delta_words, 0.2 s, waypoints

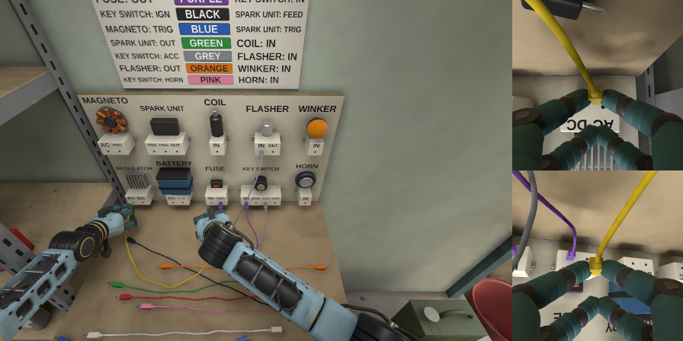R -126 561 428, -26 62 74, -94 0 -34, 6, tips 18 -12 130, 19 10 130, -19 6 130, -19 -4 130. L -411 614 503, 5 50 87, -100 -1 6, 6, tips 19 9 130, 19 -12 131, -19 -5 132, -19 5 132. Base. Head 0 41. Camera 1500, 0 66 75, 100 0 0

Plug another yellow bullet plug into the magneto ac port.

R right 0 close 6t500515493i501475486m500476485r500525484 L left 4 up 2 away 15 tipaway 3 cw 2 tipleft 1 close 5t500479488i501533479m500533476r500467476 B500500500 E500500
